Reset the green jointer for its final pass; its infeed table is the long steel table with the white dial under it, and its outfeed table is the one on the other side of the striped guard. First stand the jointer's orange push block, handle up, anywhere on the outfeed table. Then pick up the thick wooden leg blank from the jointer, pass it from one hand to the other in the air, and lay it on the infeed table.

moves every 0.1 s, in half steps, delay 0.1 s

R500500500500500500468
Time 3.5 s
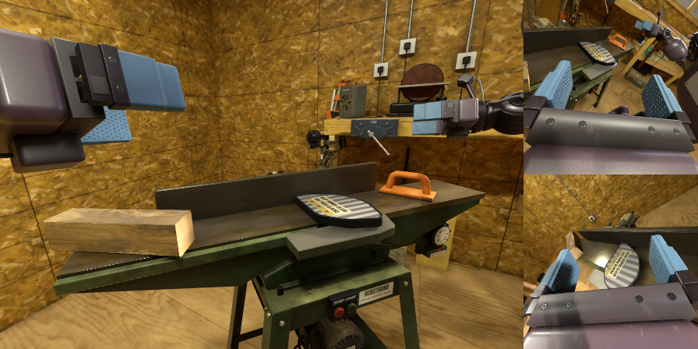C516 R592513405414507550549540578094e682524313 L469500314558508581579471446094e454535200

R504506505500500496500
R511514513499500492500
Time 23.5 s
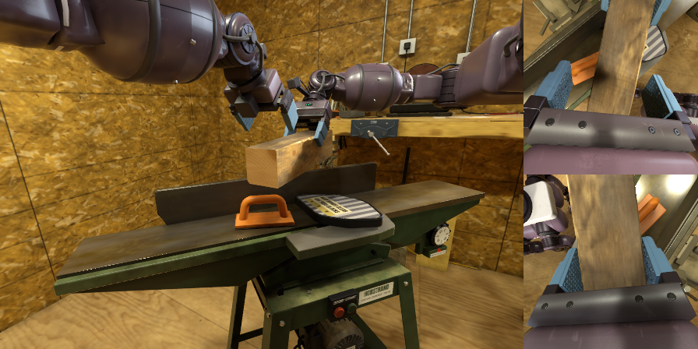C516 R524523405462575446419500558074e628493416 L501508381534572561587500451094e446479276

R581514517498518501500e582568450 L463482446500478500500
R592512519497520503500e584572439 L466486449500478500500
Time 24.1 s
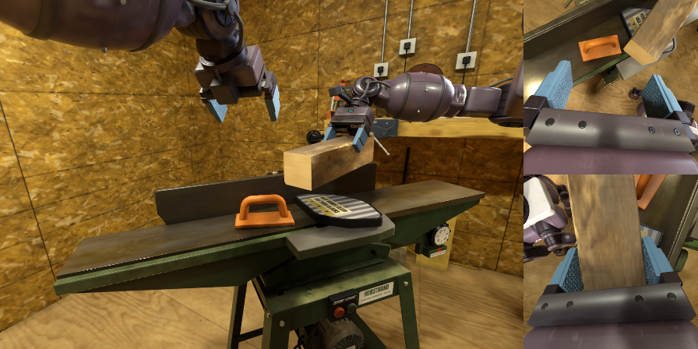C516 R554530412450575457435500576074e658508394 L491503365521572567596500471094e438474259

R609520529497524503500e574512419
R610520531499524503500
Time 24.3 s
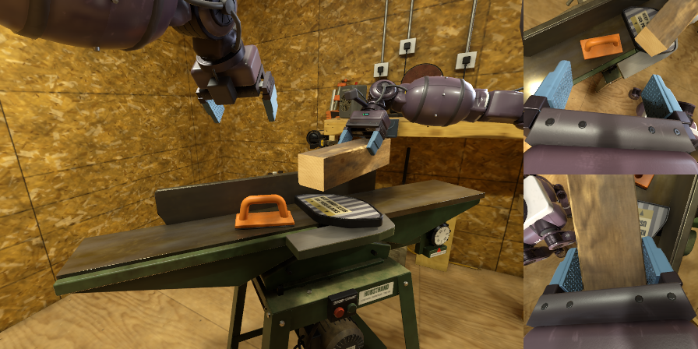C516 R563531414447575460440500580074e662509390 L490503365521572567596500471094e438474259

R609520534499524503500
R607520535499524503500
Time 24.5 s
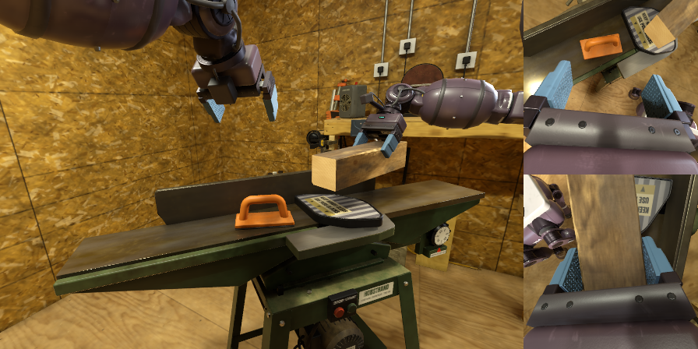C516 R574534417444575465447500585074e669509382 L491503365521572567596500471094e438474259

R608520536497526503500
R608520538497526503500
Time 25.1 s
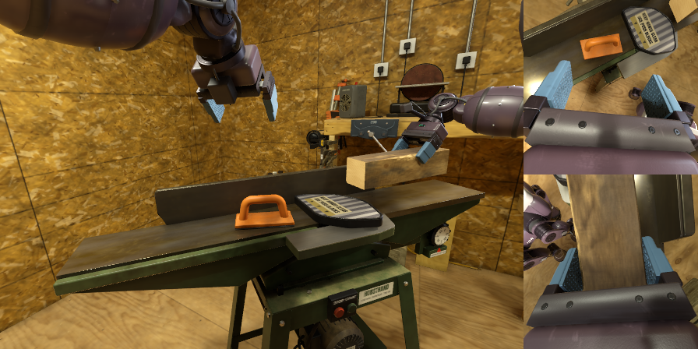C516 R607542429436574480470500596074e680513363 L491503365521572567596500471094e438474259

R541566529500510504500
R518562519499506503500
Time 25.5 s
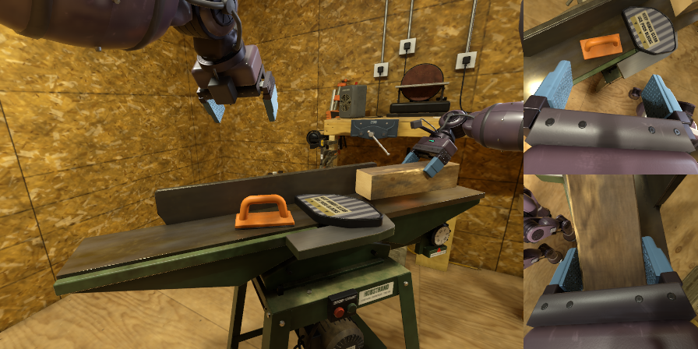C516 R617555436434574486479500598074e678518361 L491503365521572567596500471094e438474259

R497520503
R499514503
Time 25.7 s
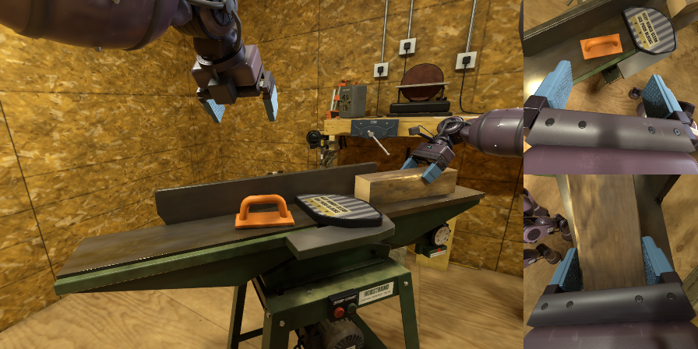C516 R617560437434573486479500598074e677521362 L491503365521572567596500471094e438474259

hold
hold
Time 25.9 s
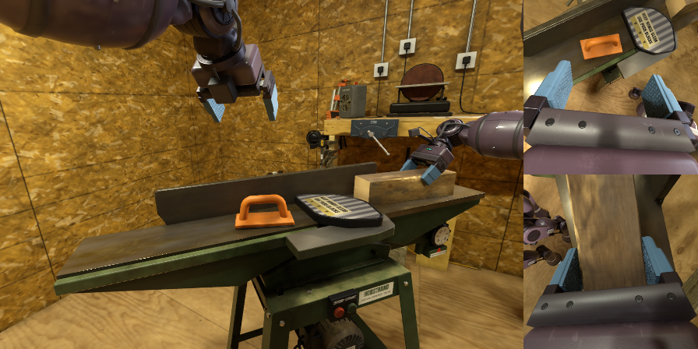C516 R617560437433573486479500598074e677521362 L491502365521572567596500471094e438474259

hold
hold
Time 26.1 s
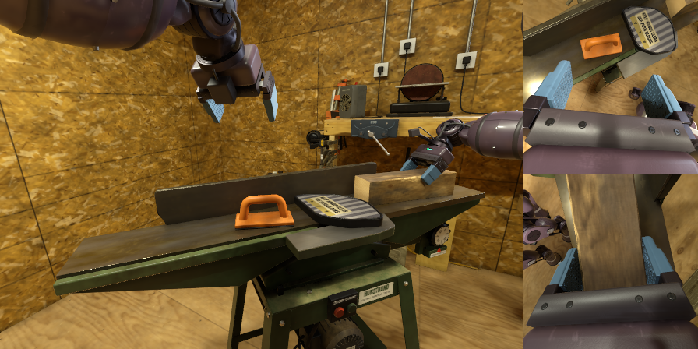C516 R617560437433573486479500598074e677521362 L490503365521572567596500471094e438474259

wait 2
L501498502
hold
L501498504
hold
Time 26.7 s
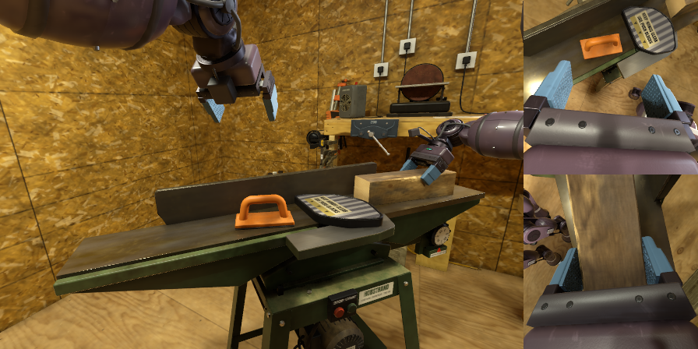C516 R617560437433573486479500598074e677521362 L491503365521572567596500471094e438474259

L501498502
R500510500500500500513
R500506500
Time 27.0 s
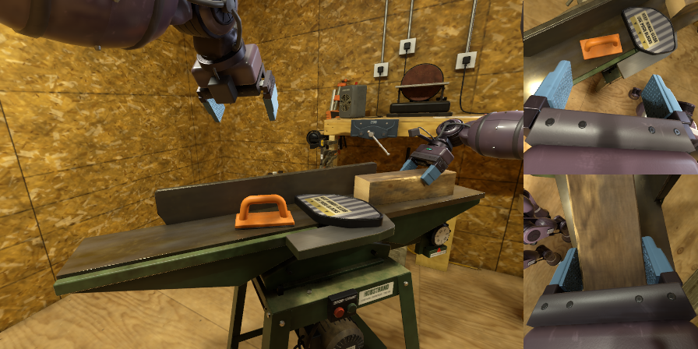C516 R617560437433573486479500598074e677521362 L491502365521572567596500471094e438474259

R500504500500500500520
R500502500
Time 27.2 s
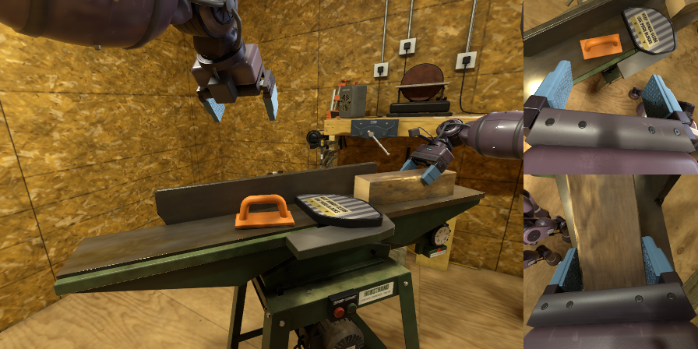C516 R617560437433573486479500598077e677521362 L491502365521572567596500471094e438474259

hold
hold
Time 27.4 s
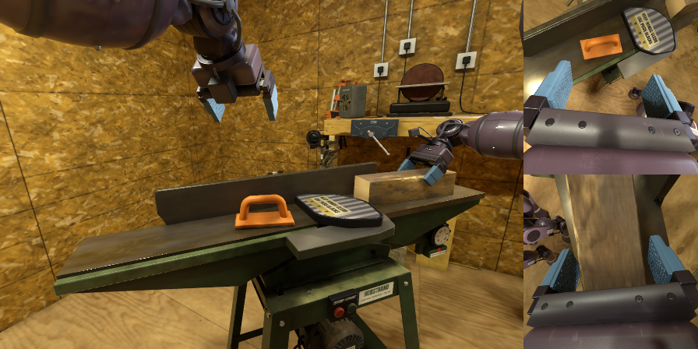C516 R617560437433573486479500598094e677521362 L491502365521572567596500471094e438474259

hold
R504492500
R507476502
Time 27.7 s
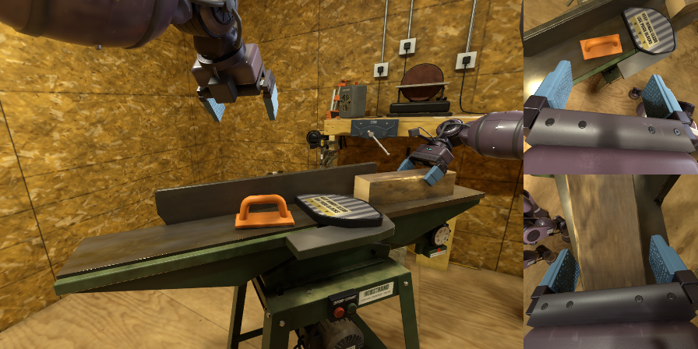C516 R617560437433573486479500598094e677521362 L491502365521572567596500471094e438474259

R511454502
R517434500
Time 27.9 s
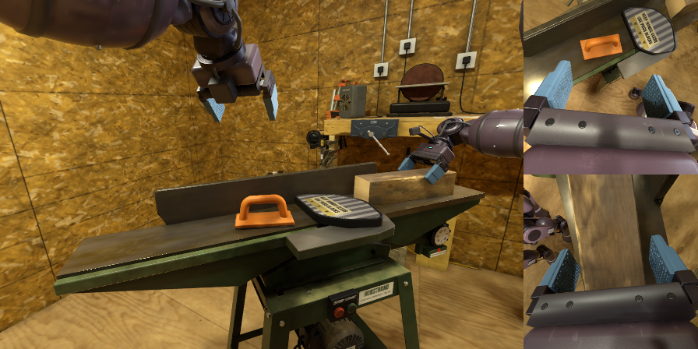C516 R617558437433573486479500598094e677520362 L491502365521572567596500471094e438474259

R525418497
R533410492
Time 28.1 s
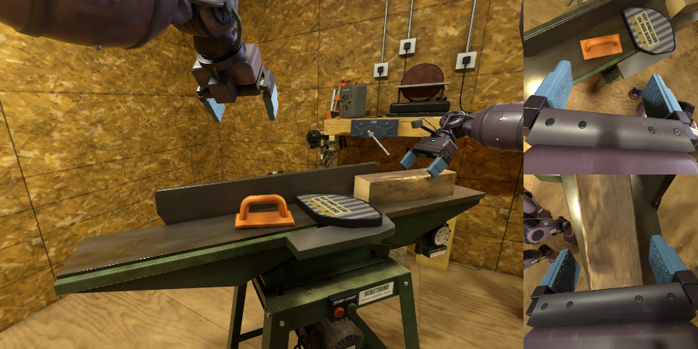C516 R620549437433573486479500598094e680514361 L491502365521572567596500471094e438474259

R535414485
R536424482500500500500
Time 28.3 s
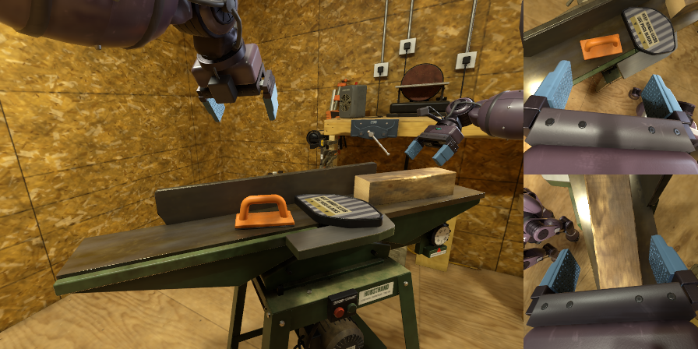C516 R622542437433573486479500598094e681512361 L491502365521572567596500471094e438474259

R530440484
R521456488
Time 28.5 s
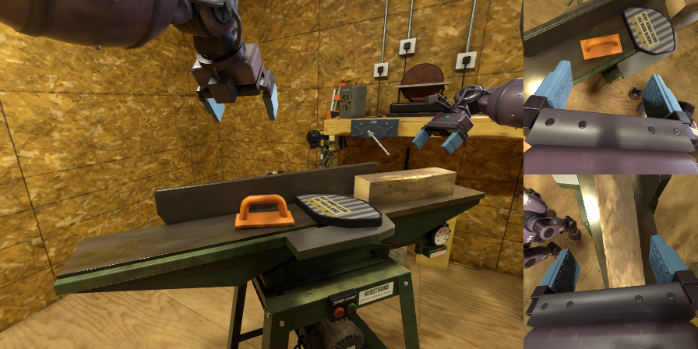C516 R626534435433573486479500598094e683508359 L491502365521572567596500471094e438474259

R511476494
R506492498
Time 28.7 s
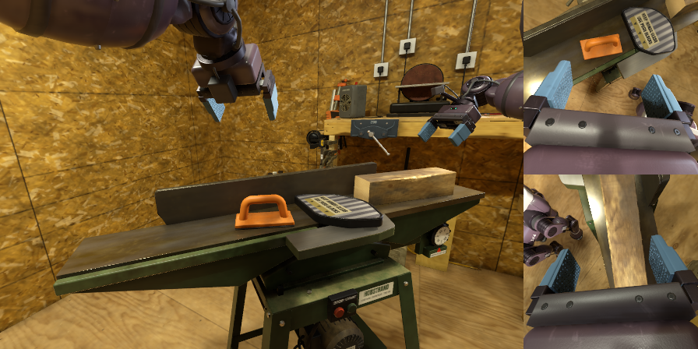C516 R629528433433573486479500598094e685505357 L491502365521572567596500471094e438474259

R502498499
hold
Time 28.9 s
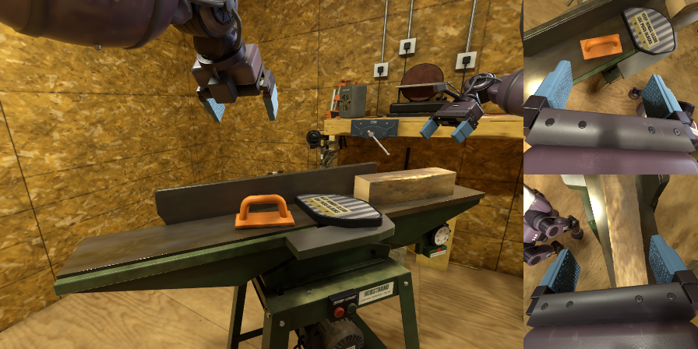C516 R629528433433573486479500598094e685505357 L491502365521572567596500471094e438474259

hold
hold
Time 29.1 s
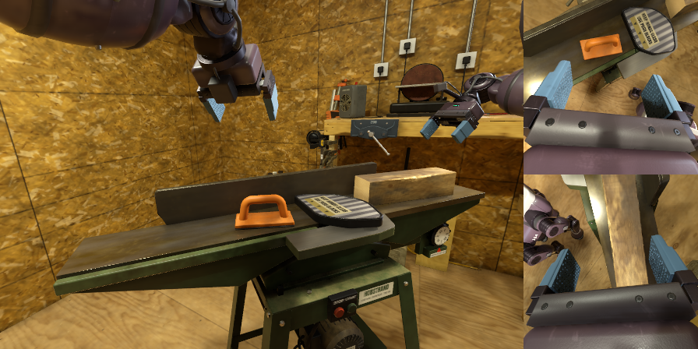C516 R629527433433573486479500598094e685505357 L491502365521572567596500471094e438474259

hold
hold
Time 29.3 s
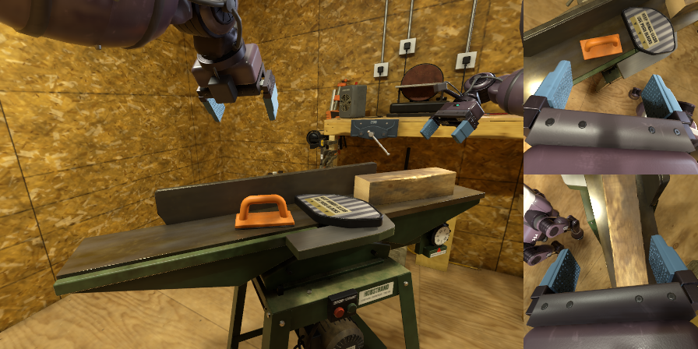C516 R629527433433573486479500598094e685505357 L491502365521572567596500471094e438474259

hold
hold
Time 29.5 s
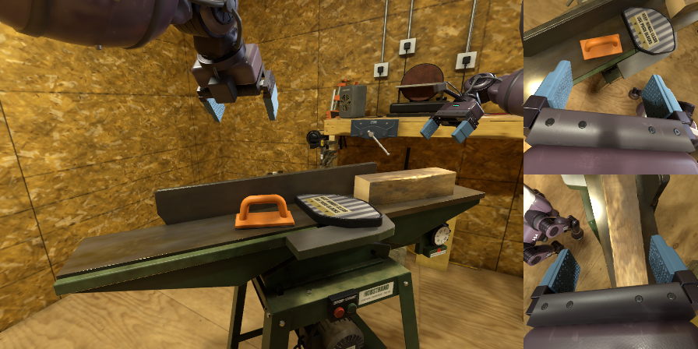C516 R629527433433573486479500598094e685505357 L491502365521572567596500471094e438474259

hold
hold
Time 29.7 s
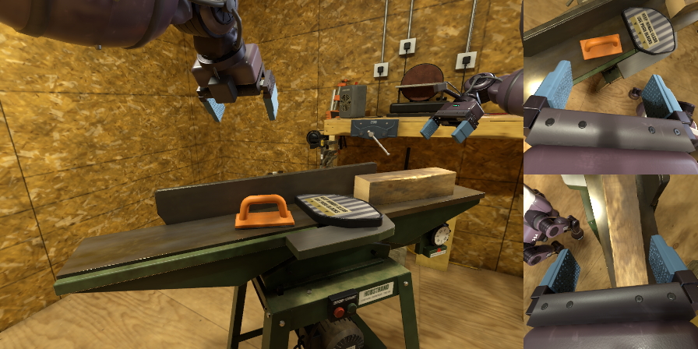C516 R629527433433573486479500598094e685505357 L491502365521572567596500471094e438474259

done
